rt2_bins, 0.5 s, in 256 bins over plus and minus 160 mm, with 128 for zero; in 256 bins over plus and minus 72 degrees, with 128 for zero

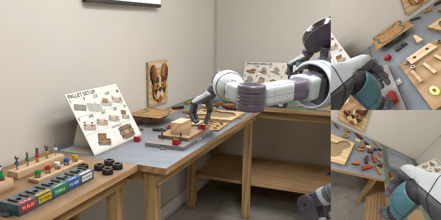R 568 -333 224, -1 0 -100, 100 -1 -1, 14, tips 22 34 153, 23 82 155, 8 55 93. L 568 491 72, 0 0 -100, -91 -41 0, 32, tips 20 -32 153, 34 -83 155, 9 -84 154. Base. Camera -1091 2110 555, 76 -63 -18, -64 -77 -1

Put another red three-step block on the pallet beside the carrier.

0 128 128 128 128 128 128 225 128 128 128 128 128 128 128 128 128 207 149 138 129 128 72 162 128 128 128 128 126 128 128 127 128 128 128 128
